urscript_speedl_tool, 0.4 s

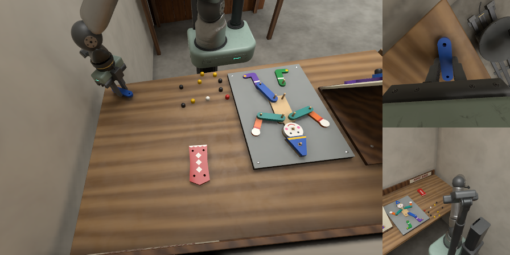R -319 492 473, 0 100 0, 43 0 90, 24. Camera 517, -8 86 51, 100 9 0

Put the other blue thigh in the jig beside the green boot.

speedl(in_tool([-0.125, 0.046, -0.134, -0.01, 0.00, 0.31]), a=5)
rq_move(253)
